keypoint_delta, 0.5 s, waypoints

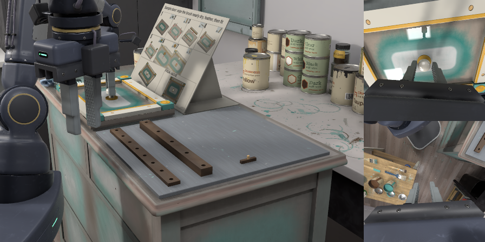R -141 243 658, -1 100 0, 62 0 78, 26. L -220 429 1444, 0 100 0, 27 0 -96, 37. Base. Camera 480, 0 35 94, 100 1 0

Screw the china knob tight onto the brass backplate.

R500500499 L501500500495499515503499487 B500500500
